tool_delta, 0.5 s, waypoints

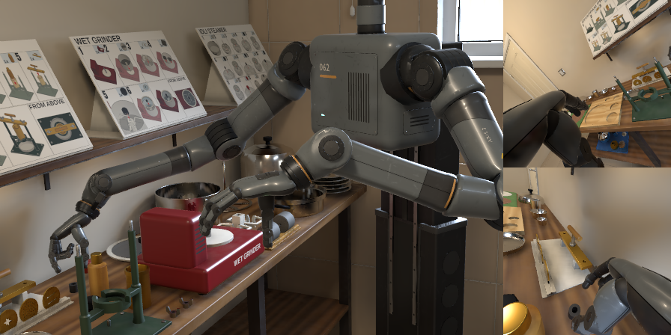R -488 607 1620, 14 92 -36, -97 5 -24, 30, tips 17 14 124, 26 78 125, 6 44 75, -13 40 67. L -41 376 1136, -36 93 -3, 92 36 15, 96, tips 17 13 122, 29 -106 123, 6 -107 125, -18 -107 121. Base. Camera 1473, -1 22 97, 100 4 0

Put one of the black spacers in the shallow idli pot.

R491501542503500502501t500500500i500500500r500500500 L500500500t500500500m500500500 B500500500
